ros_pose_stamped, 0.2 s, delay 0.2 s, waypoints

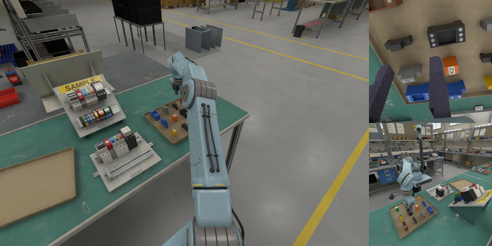R 653 -384 122, 0 -12 -99, -100 0 0, 45. Base. Camera 5 131 653, 58 -48 -66, -63 -77 0
pose: {position: {x: 0.6533, y: -0.3844, z: 0.1221}, orientation: {x: 0.705, y: -0.707, z: 0.043, w: 0.045}}
gripper: {position: 0.0448}
base: {forward: 0.0000, left: 0.0000, turn_left: 0.000}

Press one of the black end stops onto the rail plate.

pose: {position: {x: 0.6905, y: -0.3839, z: 0.0633}, orientation: {x: 0.706, y: -0.702, z: 0.072, w: 0.068}}
base: {forward: 0.0000, left: 0.0005, turn_left: 0.000}
